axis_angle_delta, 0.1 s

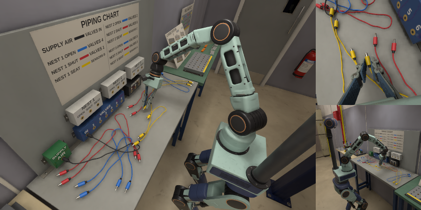R 527 -64 47, 4 42 -91, 100 -9 1, 13. Base. Camera 204 568 696, 27 -69 -67, -90 -43 8

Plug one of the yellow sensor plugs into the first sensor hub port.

position: 0.5 -0.7 2.4; rotation: 0.06 0.04 -1.00 7.0; gripper: 0.0
base: 0.0 0.0 0.0
